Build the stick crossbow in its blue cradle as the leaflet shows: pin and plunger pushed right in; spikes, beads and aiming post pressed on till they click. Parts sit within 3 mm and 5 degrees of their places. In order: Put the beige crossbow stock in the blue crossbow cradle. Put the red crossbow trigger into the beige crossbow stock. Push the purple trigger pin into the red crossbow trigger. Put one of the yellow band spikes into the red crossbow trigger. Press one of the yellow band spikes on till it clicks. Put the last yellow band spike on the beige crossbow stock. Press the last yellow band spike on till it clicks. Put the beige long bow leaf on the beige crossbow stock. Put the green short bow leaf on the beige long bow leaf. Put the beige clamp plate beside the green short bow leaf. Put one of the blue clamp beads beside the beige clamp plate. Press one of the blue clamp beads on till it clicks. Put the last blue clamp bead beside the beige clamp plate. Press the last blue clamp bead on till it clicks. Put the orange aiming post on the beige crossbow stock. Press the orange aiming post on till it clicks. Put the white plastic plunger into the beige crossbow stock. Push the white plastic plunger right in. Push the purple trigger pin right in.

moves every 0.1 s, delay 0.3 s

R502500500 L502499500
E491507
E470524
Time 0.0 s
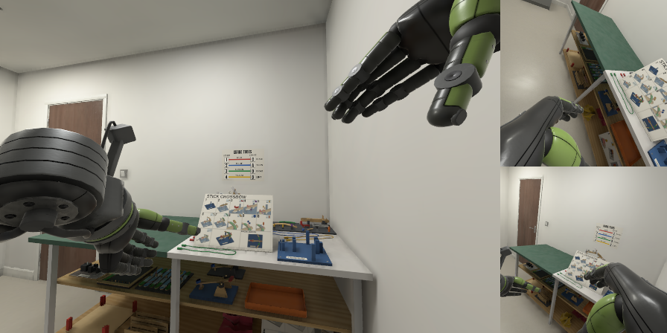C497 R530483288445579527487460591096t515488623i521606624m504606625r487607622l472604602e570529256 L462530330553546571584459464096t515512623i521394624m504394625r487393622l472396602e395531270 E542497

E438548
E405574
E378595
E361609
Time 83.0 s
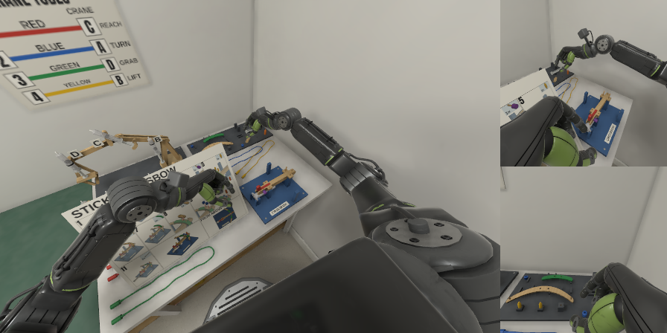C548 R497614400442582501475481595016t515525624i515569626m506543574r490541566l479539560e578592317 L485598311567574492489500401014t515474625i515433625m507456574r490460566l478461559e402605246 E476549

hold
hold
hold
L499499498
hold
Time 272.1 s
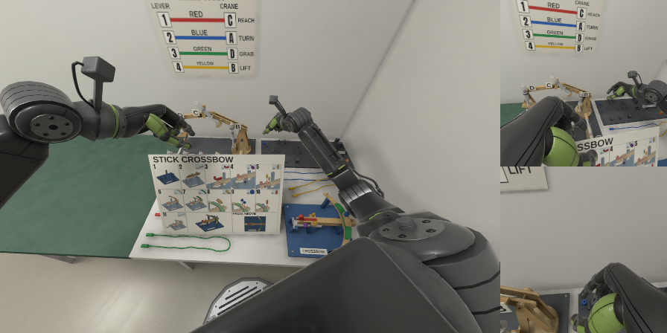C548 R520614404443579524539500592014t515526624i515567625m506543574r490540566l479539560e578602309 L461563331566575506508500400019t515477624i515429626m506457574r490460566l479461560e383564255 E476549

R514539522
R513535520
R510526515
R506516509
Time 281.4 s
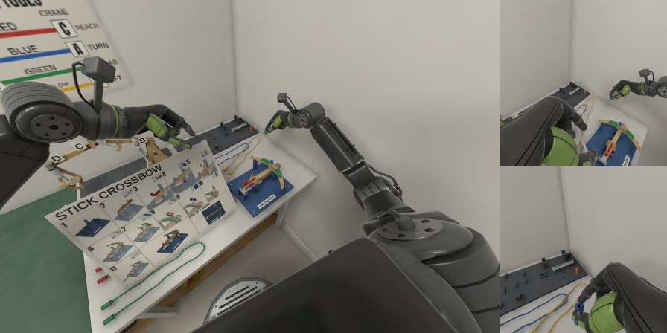C548 R519607396439579510516500599003t515533624i516558626m507545563r490543556l478542551e586597308 L461564331566575506508500400019t515477624i515429626m506457574r490460566l479461560e383564255 E476549

R501500492
R504503485
R507507474
R509510464500501500500
R512512458
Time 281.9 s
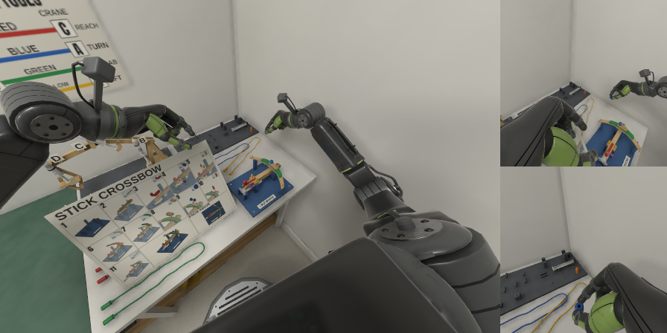C548 R520607395439579510516500599003t515533624i516558626m507545563r490543556l478542551e587597308 L461564331566575506508500400019t515477624i515429626m506457574r490460566l479461560e383564255 E476549

R512513456
R511514458500500500500
R509514462
R507515472500500500500
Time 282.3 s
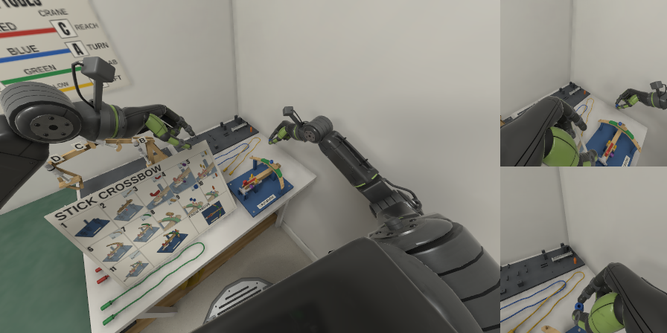C548 R524612381439579511517500599003t515533624i516558626m507545563r490543556l478542551e596599297 L461563331566575506508500400019t515477624i515429626m506457574r490460566l479461560e383564255 E476549

R504515482
R502512492
R500508497
Rt502510498
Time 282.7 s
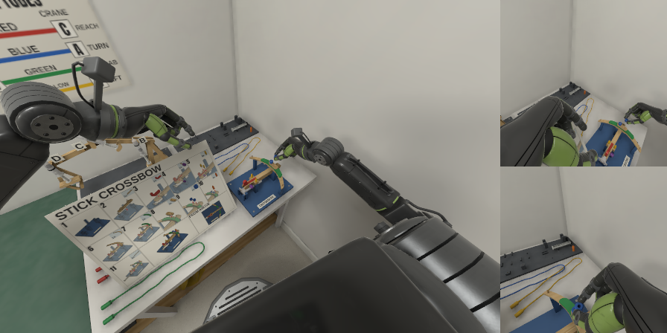C548 R528618366440579511517499599003t515533624i516558626m507545563r490543556l478542551e604601283 L461563331566575506508500400019t515477624i515429626m506457574r490460566l479461560e383564255 E476549

hold
hold
hold
R500499499
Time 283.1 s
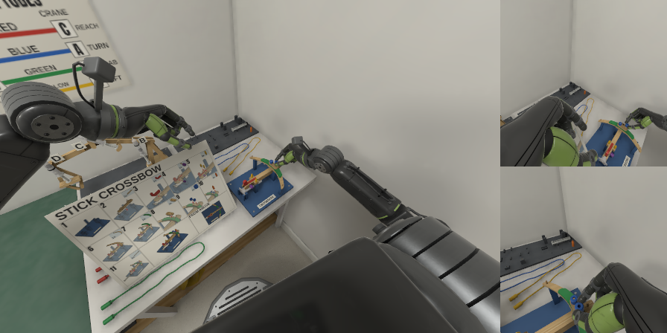C548 R528622364439579511517500599003t515533624i516558626m507545563r490543556l478542551e604602279 L461564331566575506508500400019t515477624i515429626m506457574r490460566l479461560e383564255 E476549

L499499498
hold
hold
hold
R500500499
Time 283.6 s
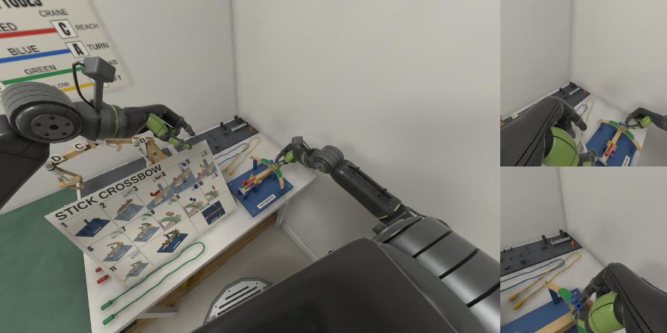C548 R528622364439579511517500599003t516533625i516558626m507545563r490543556l478542551e604602279 L461564331566575506508500400019t515477624i515429626m506457574r490460566l479461560e383564255 E476549

R500502499
R500504499
R500504499
hold
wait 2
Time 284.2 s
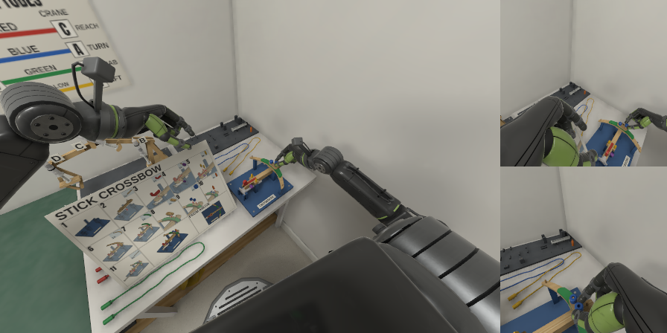C548 R529624364439579511517500599003t516533625i516558626m507545563r490543556l478542551e604602279 L461564331566575506508500400019t515477624i515429626m506457574r490460566l479461560e383564255 E476549

R499500498
R499501498t500510497
R499502499
R500503499
R500503499
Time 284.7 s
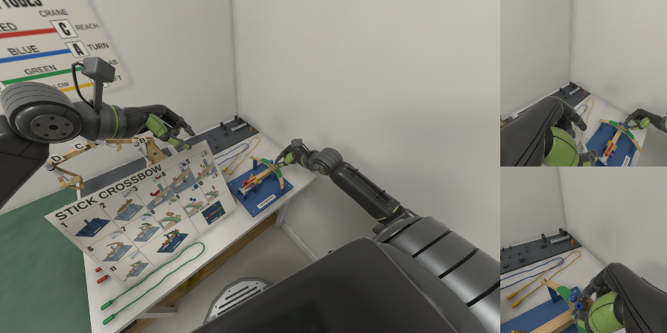C548 R529625364439579511517500599003t516533625i516558626m507545563r490543556l478542551e604603279 L461564331566575506508500400019t515477624i515429626m506457574r490460566l479461560e383564255 E476549

R500503498
R499502498
hold
hold
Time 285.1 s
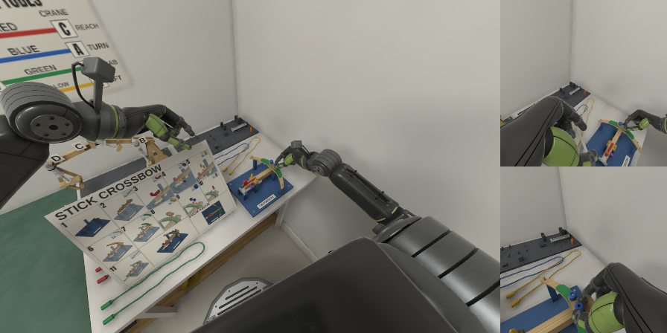C548 R529626364439579511517500599003t516533625i516558626m507545563r490543556l478542551e604603278 L461564331566575506508500400019t515477624i515429626m506457574r490460566l479461560e383564255 E476549

Rt500507498i501493498
Rt500502499i500498499
Rt500499500i500501500
Rt500497500i500503500
Rt500495500i499505500
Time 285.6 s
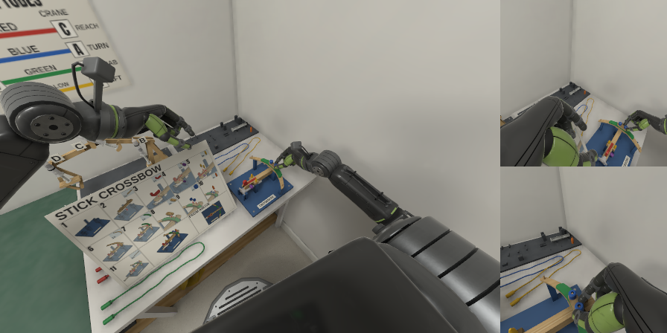C548 R529627364439579511517500599003t515533625i516558626m507545563r490543556l478542551e603604278 L461564331566575506508500400019t515477624i515429626m506457574r490460566l479461560e383564255 E476549

Rt500493500i499509500m500498503r500498504l500498504
R500498498t500496500i500506500m500498505r500499503l500499503
Ri500503500m500500506r500498506l501498506
Rm500500504l501499504
Rr500500504l501499504
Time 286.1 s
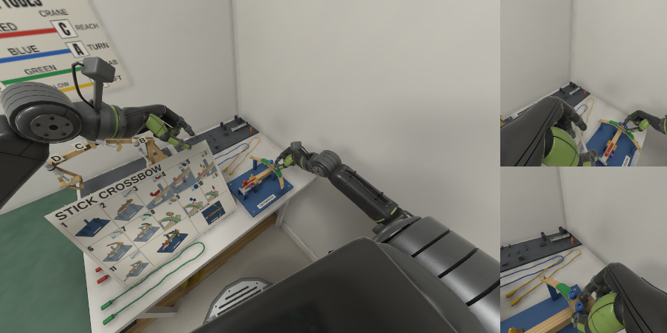C548 R528627364439579511517500599012t515528625i515564626m507544564r490543557l478541552e603604278 L461564331566575506508500400019t515477624i515429626m506457574r490460566l479461560e383564255 E476549

Rm500500502r500500502
Rm500500502r500500502l500500502
Rm500500502r500500502
R499498499m500500502r500500502
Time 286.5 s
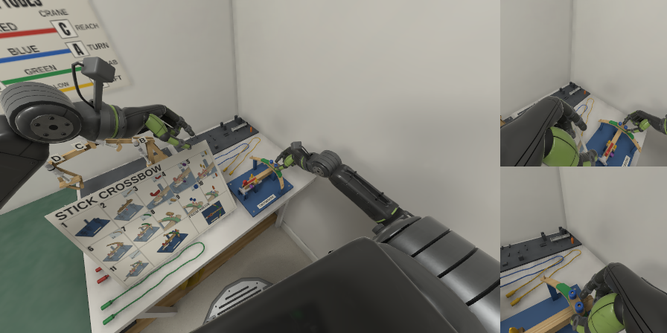C548 R529627364439579511517500599014t515526625i515568626m507543570r490541563l479539558e604604278 L461564331566575506508500400019t515477624i515429626m506457574r490460566l479461560e383564255 E476549

R499497499m500500502r500499501
R500493499m499500502r500499501
R500489498
R499491493m500501501
R497495488
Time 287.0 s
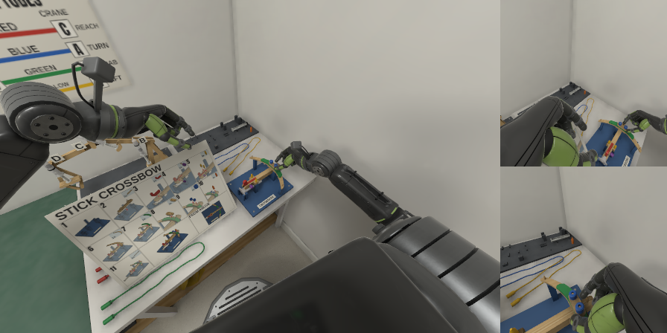C548 R528626364439579511517500599014t515526625i515568626m507543573r490541566l478539560e603604278 L461564331566575506508500400019t515477624i515429626m506457574r490460566l479461560e383564255 E476549

R497498486
R497499488
R498502492
R499503497
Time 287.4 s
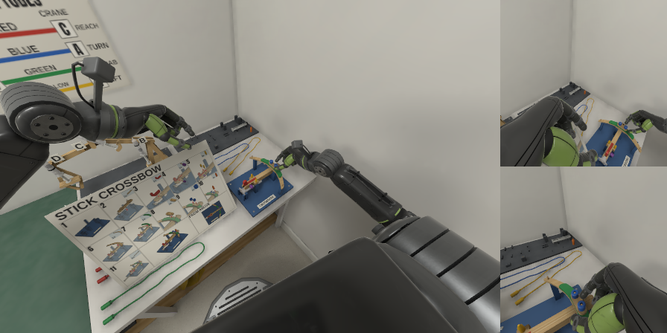C548 R528624361439579511517500599015t515526625i515568626m507544574r490540566l478539560e604603277 L461564331566575506508500400019t515477624i515429626m506457574r490460566l479461560e383564255 E476549

R500504499
R500505499
R500507498500501500500
R499508498i499501500
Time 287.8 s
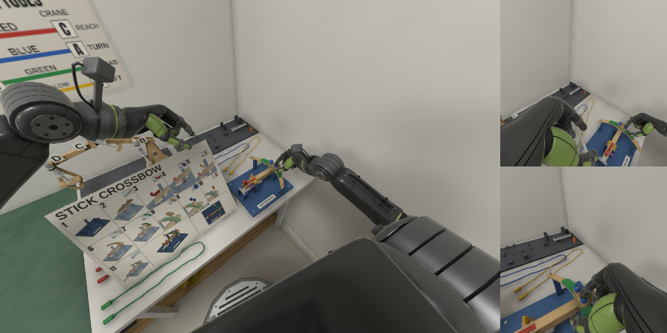C548 R527625359439579511517499599014t515526625i515567626m507544574r490540566l478539560e604604275 L461564331566575506508500400019t515477624i515429626m506457574r490460566l479461560e383564255 E476549

R499510498e500500499
R499512498
R499513497
R499514497i498503501
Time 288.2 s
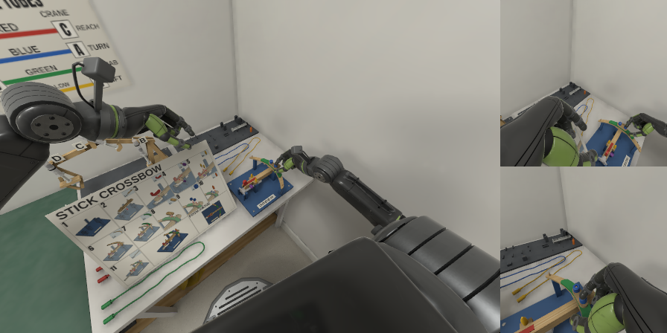C548 R528625360439578513518498598014t515526625i516566625m507544574r490540566l478539560e604605274 L461564332566575506508500400019t515477624i515429626m506457574r490460566l479461560e383564256 E476549

hold
Ri497504501
R499509497
R499505497
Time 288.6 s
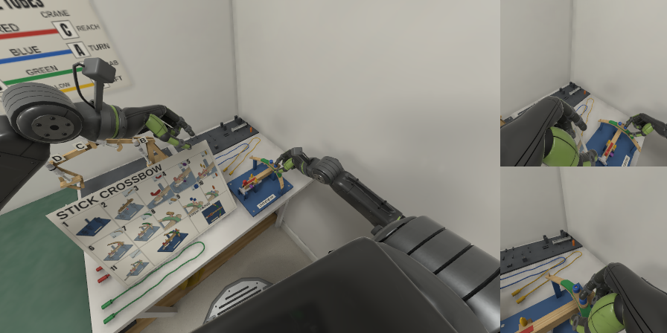C548 R528626360439578514518496598013t515526625i516565625m507544574r490540566l478539560e604605274 L461564332566575506508500400019t515477624i515429626m506457574r490460566l479461560e383564256 E476549

R499500498i497504501
R499497498i497504501
R500495499
R500493500
R501490505i500499500
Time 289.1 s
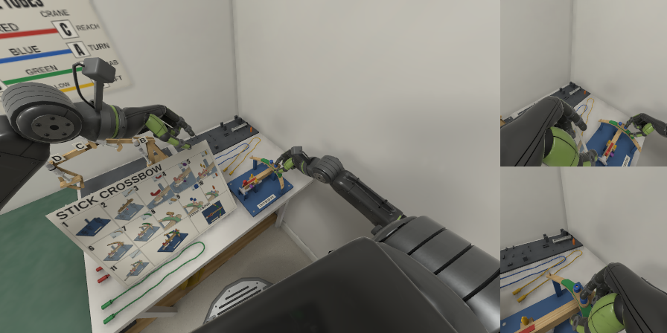C548 R527625359439578513518498598014t515526625i515567625m507544574r490540566l478539560e604604274 L461564331566575506508500400019t515477624i515429626m506457574r490460566l479461560e383564256 E476549

R502489510i501497499
R502492508
R500496502
hold
